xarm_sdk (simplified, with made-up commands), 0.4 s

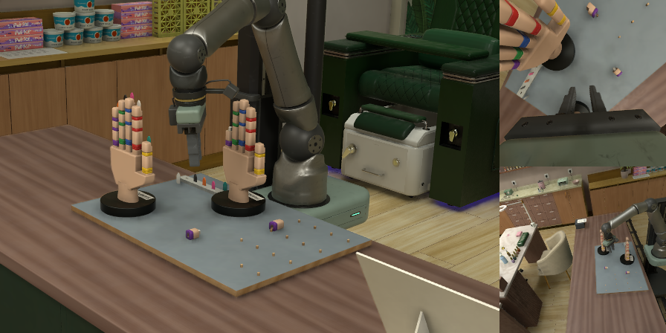R 161 -462 156, 1 12 -99, 68 -72 -8, 26. Base. Camera 1435 -1541 670, -68 66 -30, 69 72 3
arm.set_servo_cartesian([160.8, -461.9, 156.0, -175.4, -4.8, 42.9])
arm.set_gripper_position(201)
base.move(0.0, 0.0, 0.0)

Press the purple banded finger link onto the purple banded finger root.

arm.set_servo_cartesian([192.6, -495.1, 123.6, -176.2, -7.7, 60.2])
